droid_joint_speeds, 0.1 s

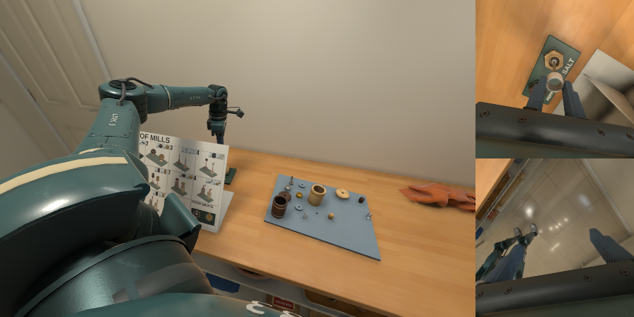R joints 134 4 110 77 41 83 110, 390 -546 1253, 0 0 -100, 0 -100 0, 110. L joints 111 70 -124 67 -77 80 -51, 459 563 1047, 0 -1 -100, -71 -71 1, 27. Torso joints 499. Base. Head 47 37. Camera 89 63 1441, 55 58 -60, 73 -68 0

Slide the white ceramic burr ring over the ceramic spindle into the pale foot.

[0.00, 0.00, 0.00, 0.00, 0.00, 0.00, 0.00, 0.00, -0.21, -0.04, 0.00, -0.07, 0.05, -0.19, -0.04, 0.80, 0.000, 0.000, 0.000, 0.00, 0.00, 0.00]
